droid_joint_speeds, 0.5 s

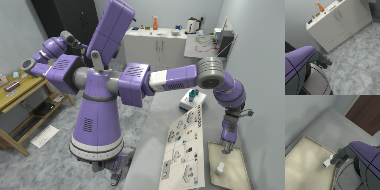R joints 31 118 -74 85 -63 66 -32, 53 -664 114, 1 -1 -100, -100 8 -1, 72, tips 15 3 125, 24 90 125, 6 90 125, -10 40 66. L joints 43 86 6 120 80 -80 30, 441 372 307, 0 0 -100, -100 0 0, 96, tips 15 12 123, 21 -106 124, 4 -106 125, -13 -107 122. Torso joints 436. Base. Camera -438 -383 814, 71 24 -66, 29 -96 -4

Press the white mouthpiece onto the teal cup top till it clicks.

[0.13, -0.16, -0.61, -0.27, 0.52, -0.14, -0.09, 0.25, 0.000, 0.000, 0.000, 0.000, 0.000, 0.000, 0.000, 0.000, 0.000, 0.000, 0.000, 0.000, 0.00, 0.00, 0.00, 0.00, 0.00, 0.00, 0.00, 0.00, 0.000, 0.000, 0.000, 0.000, 0.000, 0.000, 0.000, 0.000, 0.000, 0.000, 0.000, 0.000, 0.000, 0.000, 0.000, 0.000]
